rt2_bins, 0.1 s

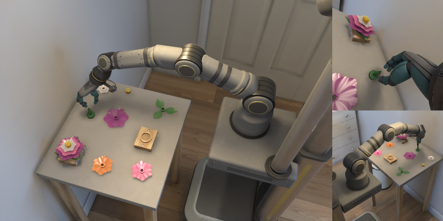R 677 73 81, -1 0 -100, 83 56 -1, 26, tips 13 20 105, 17 59 105, 3 59 105. Base. Camera 164 755 1131, 17 -57 -81, -96 -29 0

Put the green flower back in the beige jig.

0 128 128 128 128 128 128 172 128 128 128 128 128 128 128 128 128 128 128 128
